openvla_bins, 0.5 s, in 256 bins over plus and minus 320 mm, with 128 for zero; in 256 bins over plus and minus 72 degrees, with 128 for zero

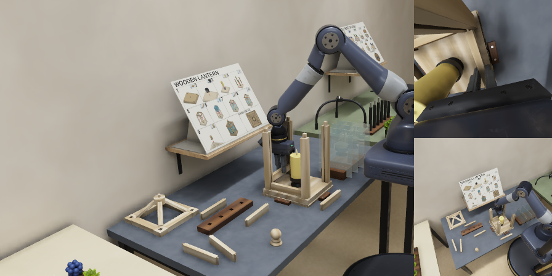R 298 125 1681, 13 95 28, -75 -9 66, 13. Base. Camera 1462, -9 -95 -31

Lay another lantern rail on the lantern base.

129 136 130 128 128 128 0 128 128 128
